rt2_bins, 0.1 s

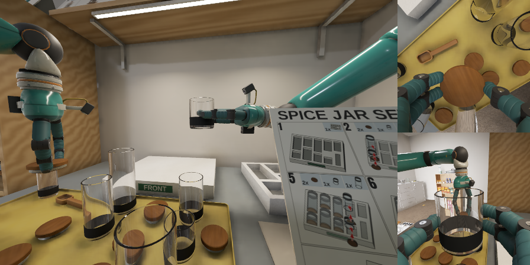R 517 -75 256, 1 100 1, 100 -1 2, 52, tips 0 -39 145, 12 30 146, -12 30 146. L 515 268 156, 3 2 -100, -84 -54 -4, 51, tips 0 34 145, 12 -34 146, -12 -35 146. Base. Camera 188 -13 239, 99 -14 -8, -14 -99 0

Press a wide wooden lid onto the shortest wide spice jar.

0 128 128 128 128 128 128 179 128 128 128 128 128 128 128 128 128 127 110 141 128 128 128 182 128 128 128 128 128 128 128 128 128 128 128 128
